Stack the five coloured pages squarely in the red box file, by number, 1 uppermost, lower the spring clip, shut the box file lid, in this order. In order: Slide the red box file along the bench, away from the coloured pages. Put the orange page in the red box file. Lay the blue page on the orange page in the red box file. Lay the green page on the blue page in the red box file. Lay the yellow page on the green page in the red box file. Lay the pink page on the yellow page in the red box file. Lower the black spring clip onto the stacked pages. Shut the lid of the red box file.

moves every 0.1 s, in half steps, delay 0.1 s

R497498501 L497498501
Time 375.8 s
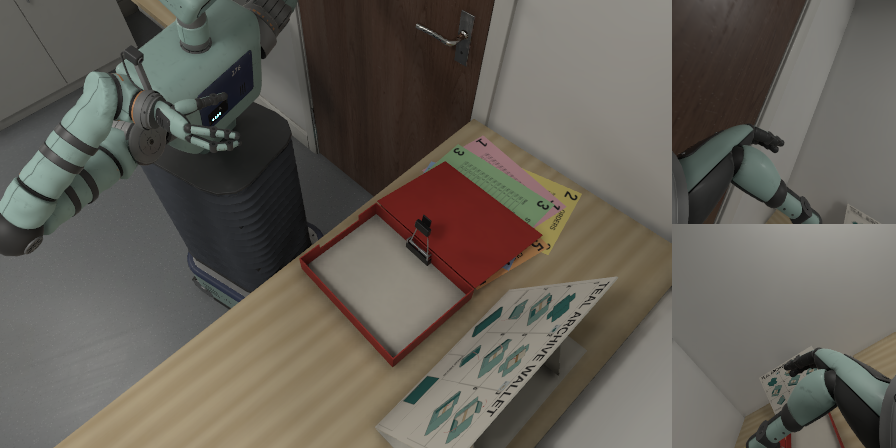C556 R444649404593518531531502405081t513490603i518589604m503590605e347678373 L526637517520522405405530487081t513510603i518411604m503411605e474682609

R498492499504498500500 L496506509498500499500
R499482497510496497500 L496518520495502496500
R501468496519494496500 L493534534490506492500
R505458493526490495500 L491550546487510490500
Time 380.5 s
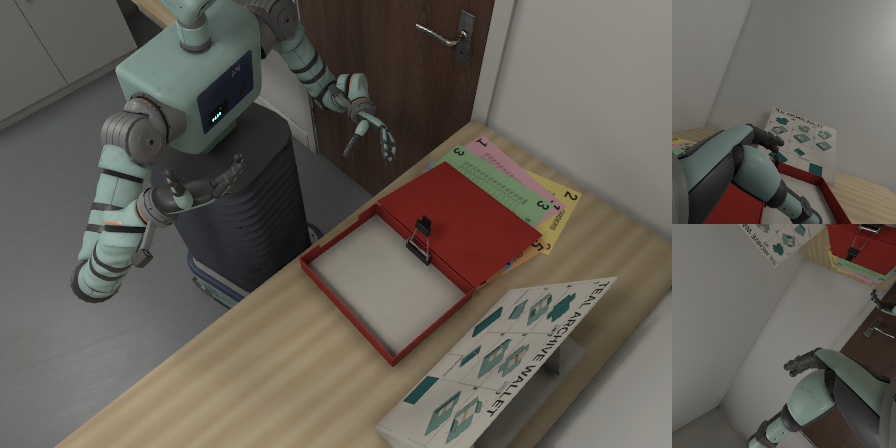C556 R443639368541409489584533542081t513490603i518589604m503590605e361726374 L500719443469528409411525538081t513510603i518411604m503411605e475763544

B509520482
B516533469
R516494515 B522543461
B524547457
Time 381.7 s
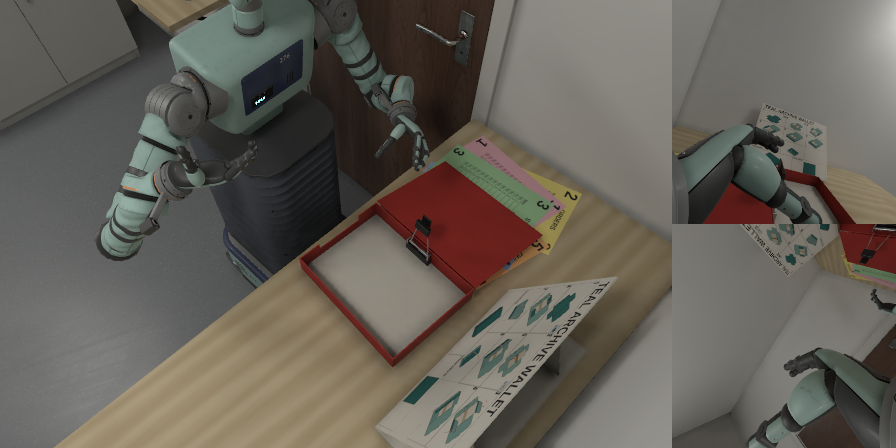C556 R446639376538409481591533525081t513490603i518589604m503590605e367726398 L517719439452528417420526555081t513510603i518411604m503411605e512763542

hold
hold
hold
hold
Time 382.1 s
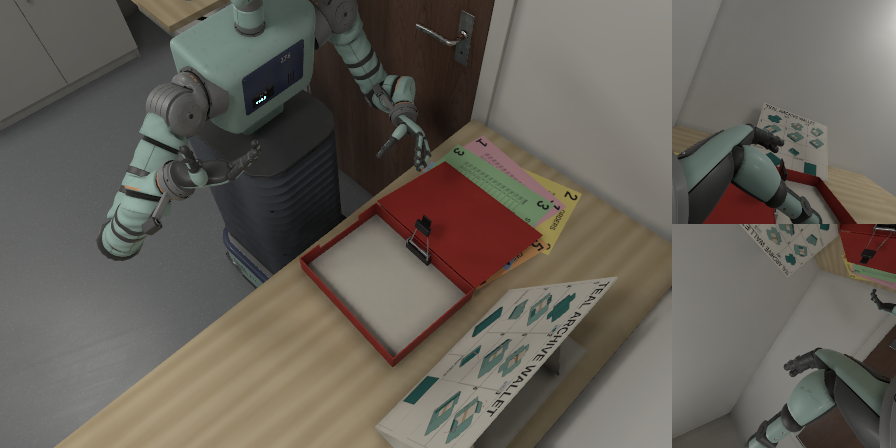C556 R448639376538409481591533525081t513490603i518589604m503590605e367726398 L518719439452528417420525555081t513510603i518411604m503411605e512763542

hold
R500494500504498495500
R497492497509496488500
R494488493514492482500t500505501i500497501m500498500
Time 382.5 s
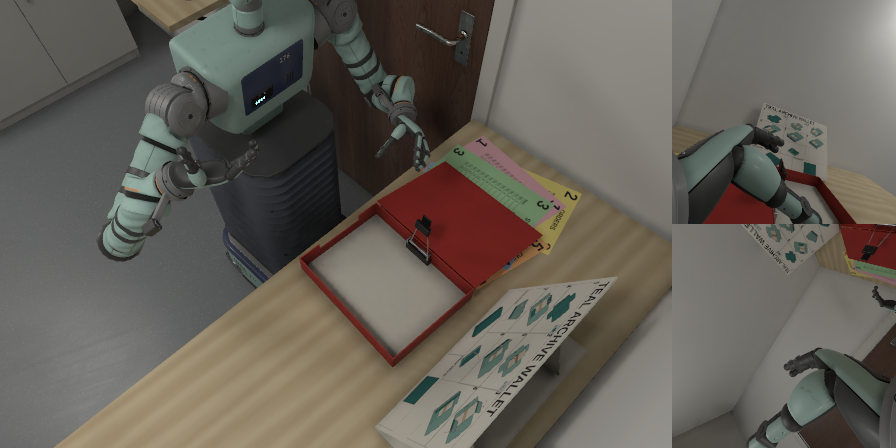C556 R447638375536409480592530526081t513490603i518589604m503590605e368727398 L518719439452528417420525555081t513510603i518411604m503411605e512763542

R493486491518490475500t500502501i500498501
R493488491522490472500t500506502i500495502m500496501
R492488488522490472500t500499500i500499500m500498500
R491488486524488473500t500499500
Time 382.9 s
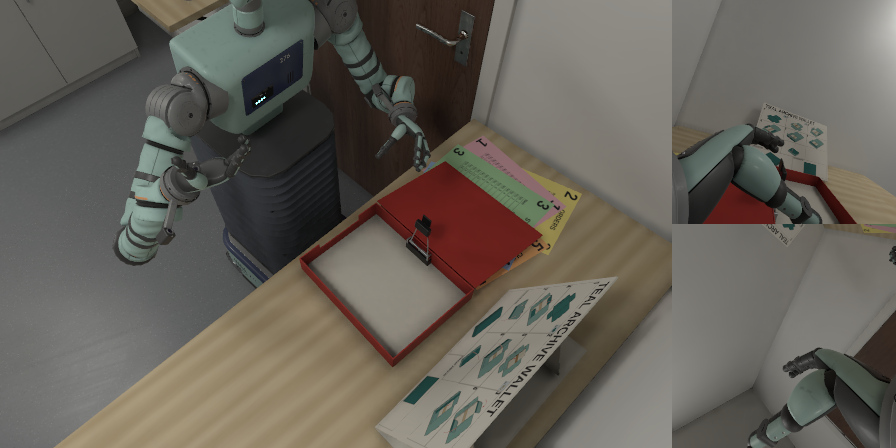C556 R445636372518408466593505537079t513494605i518585606m503586606e376733398 L518719439452528417420525555081t513510603i518411604m503411605e512763542

R490490481524488471500t500499500i500501500m500499500
R490494477524490471500m500499500
R490502475524490473500t500502500i500498500m500498500
R491506473527494476500t500505501i500496501m500499500
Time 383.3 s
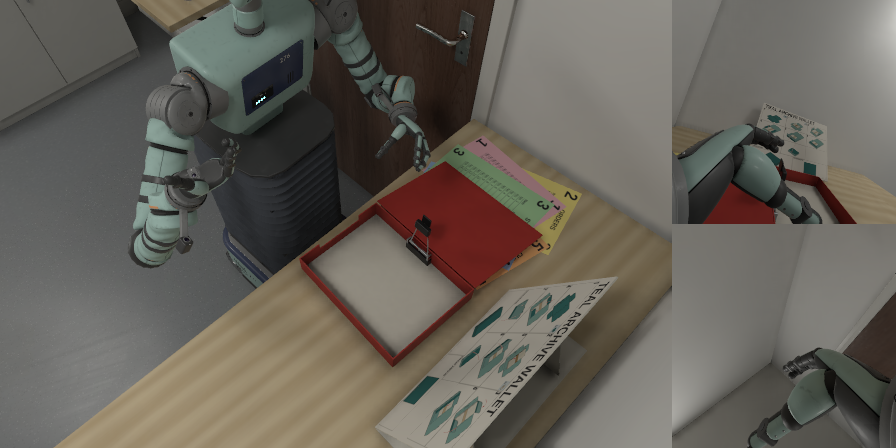C556 R442635366504412452588481543080t513493604i518586605m503585605e380735398 L518719439452528417420525555081t513510603i518411604m503411605e512763542

R493512469530496479500t500502500i500499500m500499500
R490518466531498480500t500502500i500499500
R496524462533500481500t500506501i500496501m500497500
R502526462533498483500t500501500i500501500m500499500
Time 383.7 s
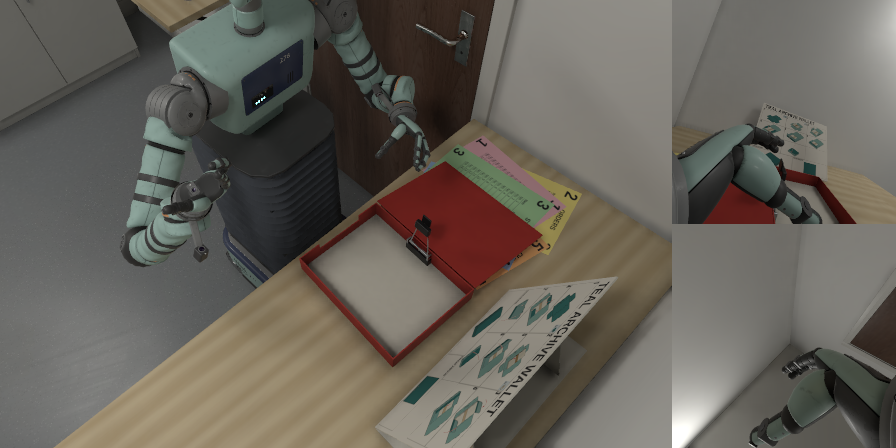C556 R440640358492426433582457538074t513497605i518583606m503584605e377734398 L517719439452528417420525555081t513510603i518411604m503411605e512763542

R509528465531494486500t500505501i500497500m500498500
R516530470531486491500t500498499i500501499
R521532474532480495500t500501500i500501500
R525534475531478497500t500509500i500496501m500496500
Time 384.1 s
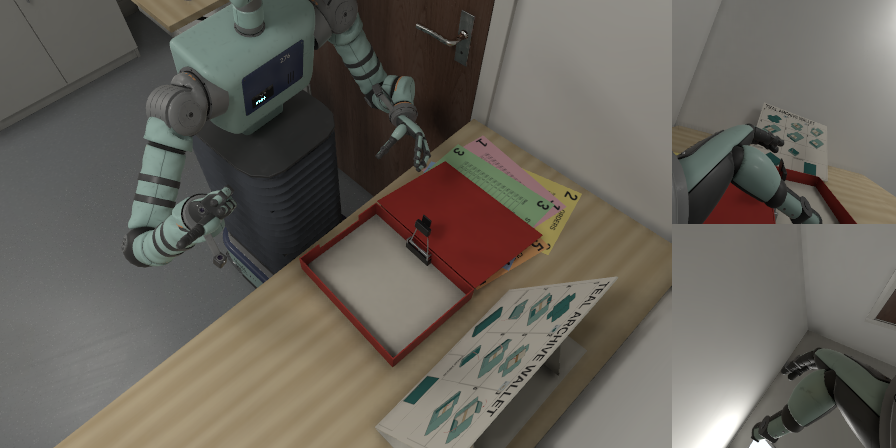C556 R444649348494448415574441531070t513499605i518582606m503582605e377734398 L518719439452528417420525555081t513510603i518411604m503411605e512763542

R528536479531478497500t500499500i500498500m500500499
R529538481533480498500t500504500i500496500m500498500
R529540481533482498500t500497499i500503499m500498500
R528544483535482499500t500497499m500499500
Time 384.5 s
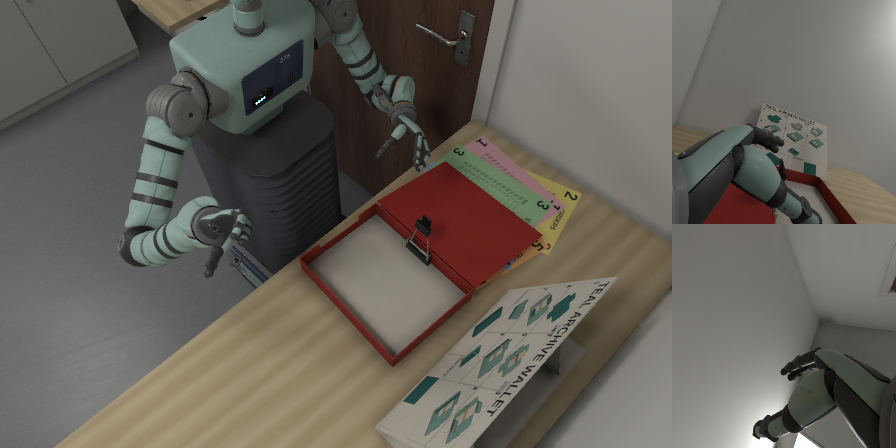C556 R451659342507470405568432526063t513503605i518579606m504579605e377732397 L518719439452528417420525555081t513510603i518411604m503411605e512763542

R528546483535484499500t500504500i500498500m500497500
R527548485534484500500t500499500i500500499m500498500
R526548489534486500500t500501500i500497500m500498500
R523552492536486501500t500500499i500501500e491486496
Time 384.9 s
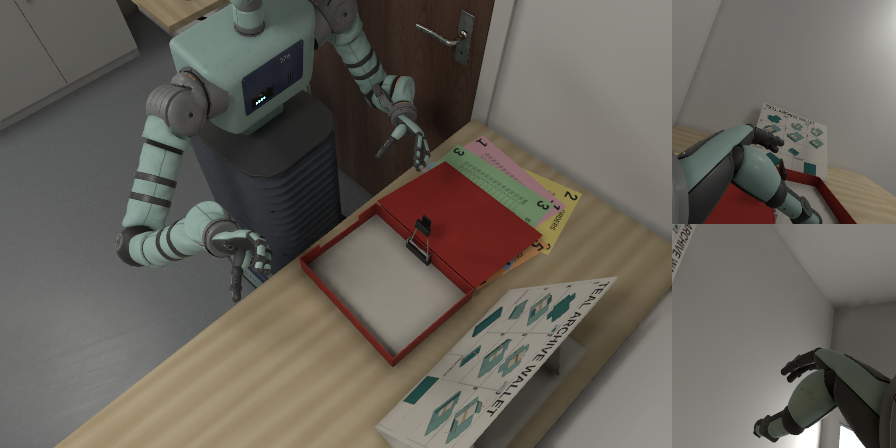C556 R457672338518496402565426515063t513503605i518579605m504577605e376731397 L518719439452528417420525555081t513510603i518411604m503411605e512763542

R516554491537488499500t500507500i500497501m500498500e486486497
R502556488537492499500t500501500i500499500e482492502
R490552487536496497500i500497499m500498500
R484536492535502492500
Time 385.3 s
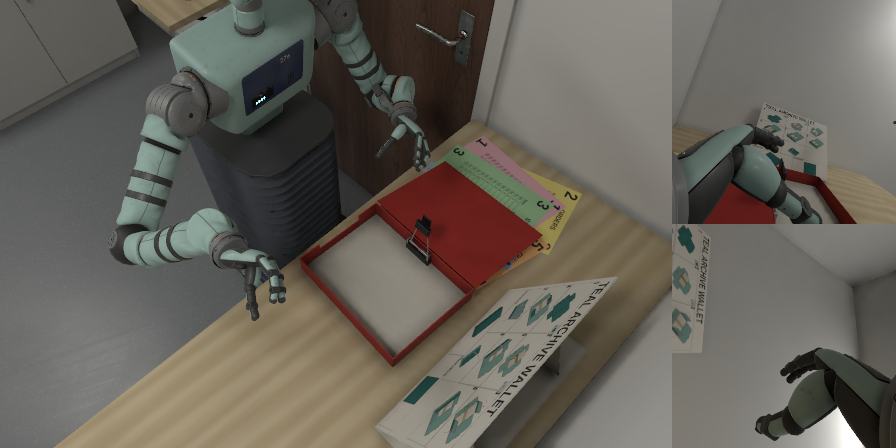C556 R458685335525523406564423498058t513505605i518576606m504575605e372729397 L518719439452528417420525555081t513510603i518411604m503411605e512763542

R485524494535506492500t500500499i500497500m500498500
R487518495536510490500t500505500m500498500
R485518494536512490500t500501500i500497500m500498500
R483518493534510490500t500504500i500497500
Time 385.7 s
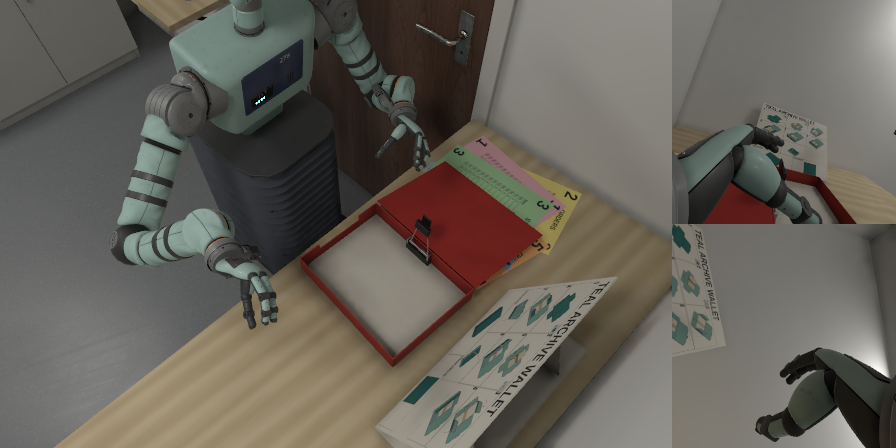C556 R456691334522544413558422476054t513507604i518574606m504573605e373730397 L518719439452528417420525555081t513510603i518411604m503411605e512763542

R479520492534510490500t500501500i500498500m500498500
R475522492536512490500t500503500i500498500
R475522492536512490500t499500500m500498500
R479522494534510490500t500499500
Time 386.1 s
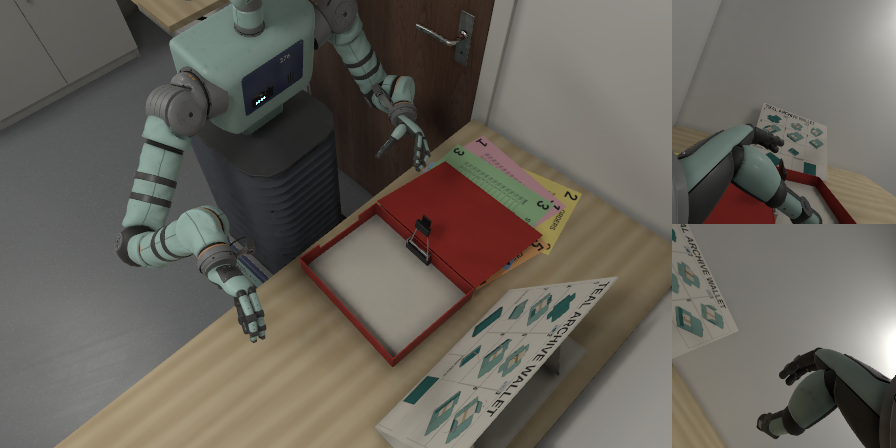C556 R450698331520566428548429448049t513509604i518571605m504571605e376731397 L518719439452528417420525555081t513510603i518411604m503411605e512763542

R483524495534510490500t500501500i500498500m500498500e510500495
R486526499534512490500t500505500i500497500m500499500e513500494
R492528503534512490500t500502500i500498500m500498500
R500530506536510490500t500504500i500497500m500498500
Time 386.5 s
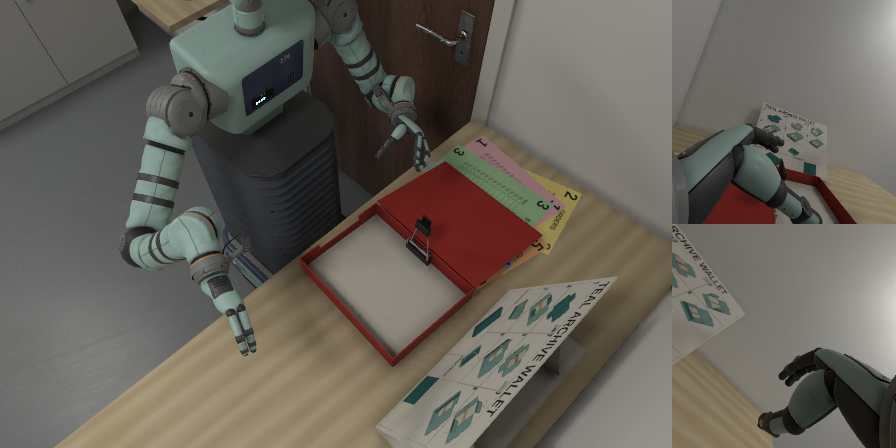C556 R447705331521582446538442427045t513511604i517568605m504570605e379732396 L518719439452528417420525555081t513510603i518411604m503411605e512763542

R505532510536510490500t500501500i500499500m500498500
R511532515534510490500t500503500i500498500
R514532518532512489500t500499500m500498500
R517530522521520485500t500499500
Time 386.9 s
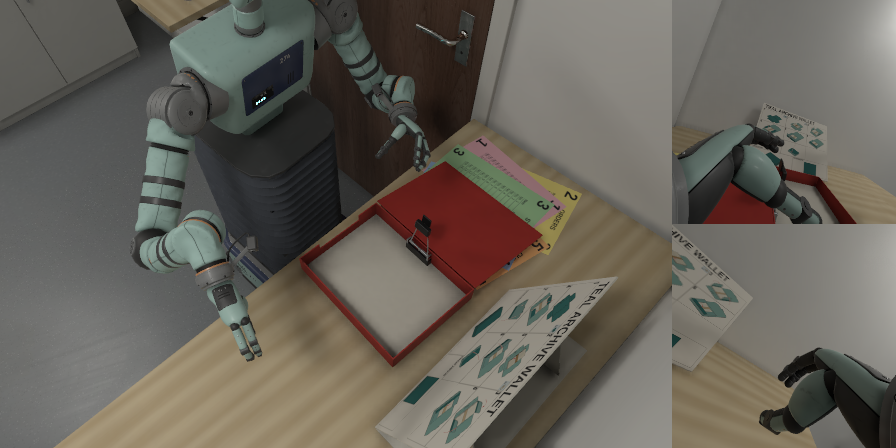C556 R449714334525591468527461412041t513513604i517566605m504567605e385734396 L518719439452528417420525555081t513510603i518411604m503411605e512763542

R519528522511528483500t500501500i500499500m500498500
R522528526507532481500t500504500i500498500m500499500
R526528527507534481500t500502500m500498500
R530528529507532481500t500504500i500497500
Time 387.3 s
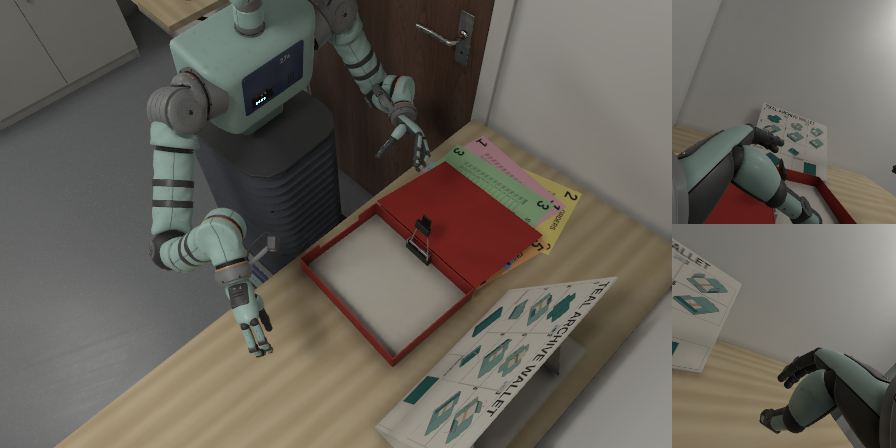C556 R454720339529590468504466406038t513515604i517565605m504566605e391739399 L518719439452528417420525555081t513510603i518411604m503411605e512763542

R533530530505532481500t500501500i500498500m500498500
R534530533505532483500t500503500i500498500
R537530536507532483500t500501500m500498500
R541532537507532481500t500504500i500497500
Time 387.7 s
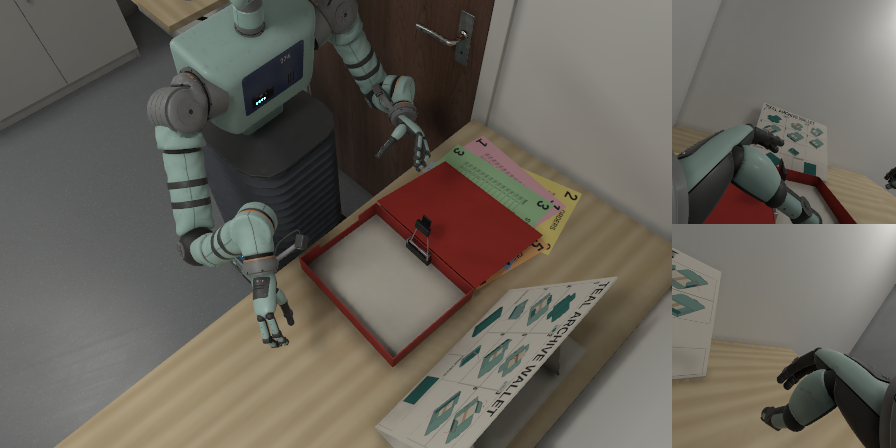C556 R462728346534587464472473408033t513517605i517562605m504563605e406749408 L518719439452528417420525555081t513510603i518411604m503411605e512763542

R545534539505532481500t500501500i500499500m500498500
R549534540505532481500e560518545
R550534543507532481500i500499500m500498500e561512547
R551534546507532481500e562510550
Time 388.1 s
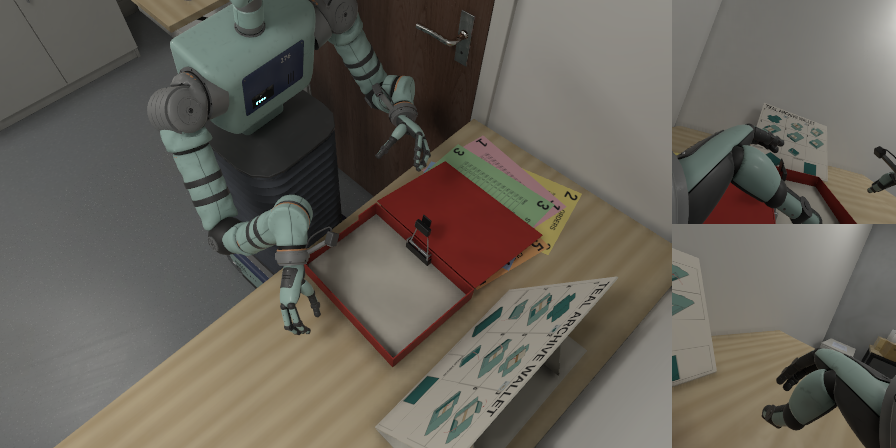C556 R473737354538583460447484417030t513518605i517561605m504561605e420754419 L518719439452528417420525555081t513510603i518411604m503411605e512763542

R552534544507532481500t500501500i500498500m500498500e561506552
R551534541507530483500t500504500i500497500e558502550
R547530540504528484500t500501500i500499500e550498547
R535522531503522486500e538496534
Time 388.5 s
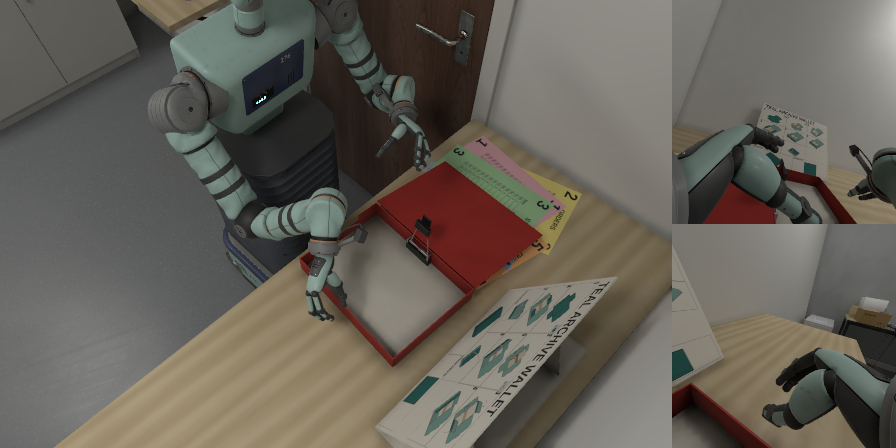C556 R483744362539581455430494429026t513520605i517558605m504560605e430755428 L518719439452528417420525555081t513510603i518411604m503411605e512763542

R522514521504514491500
R509506510502508494500
R501500503501502498500
hold
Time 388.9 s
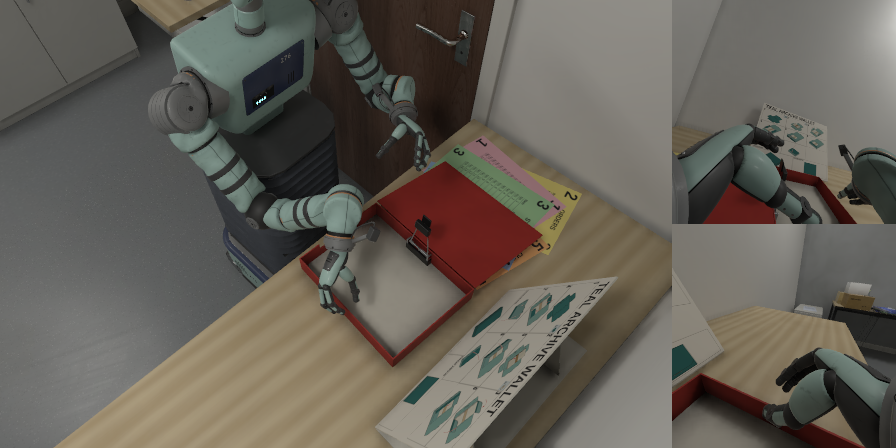C556 R488747366539579453423500436027t513519605i517559605m504559605e436754434 L518719439452527417420525555081t513510603i518411604m503411605e512763542

hold
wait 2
R496498499
hold
hold
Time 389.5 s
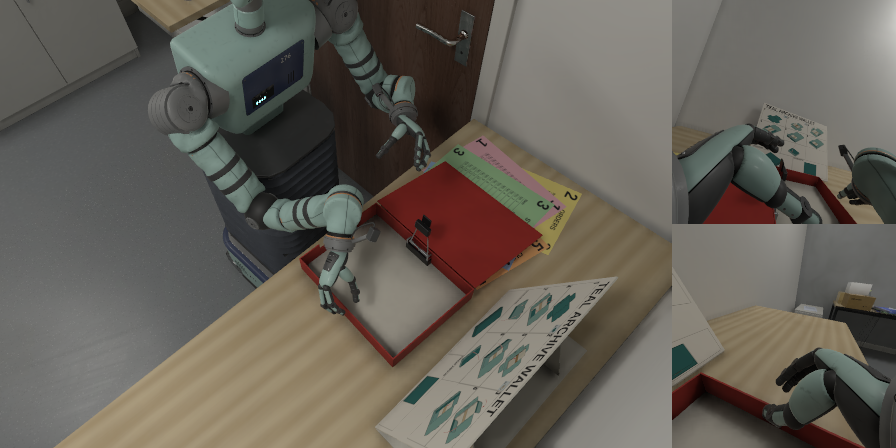C556 R488747366539579453423500436027t513519605i517559605m504559605e436754433 L518719439452528417420525555081t513510603i518411604m503411605e512763542

hold
R499514502t500502500i500498500
R500530500t500508498i500495499m500498499
R498534499t500504500i500496500m500495500
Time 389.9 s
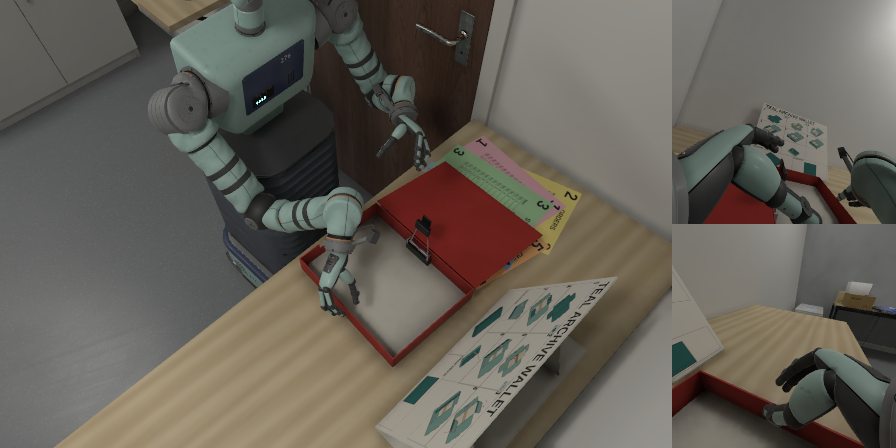C556 R488751366539579453423500436023t513522604i517557605m504559605e434755434 L518719439452528417420525555081t513510603i518411604m503411605e512763542

R499532502t500506499i500496499m500498500
R499530502t500499501i500500501
R497524501t500500501i500499500m500498500e485504494
R497512501t501507498i500495499m500496499
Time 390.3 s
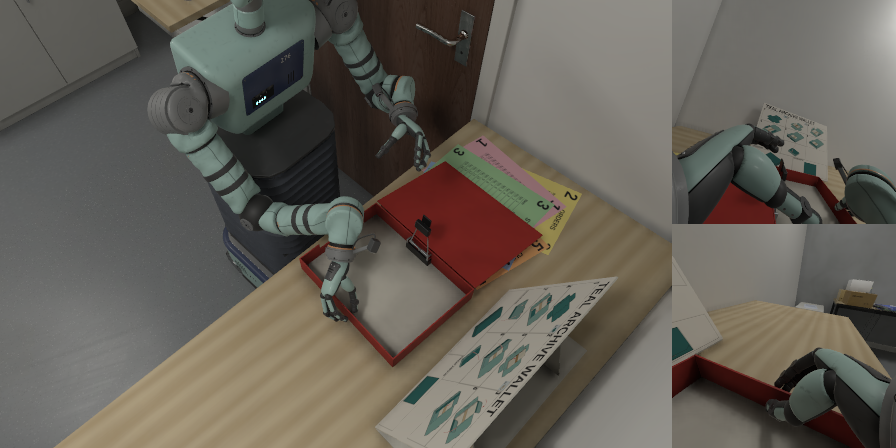C556 R488758366539579453423500436018t513524604i517554605m504556605e431757434 L518719439452527417420525555081t513510603i518411604m503411605e512763542

R497502501t500501500i500498500m500499500
Rt500503499i500499500
Rt500508498i500495499m500498500
Rt499502500i500496500m500496500
Rt499500501
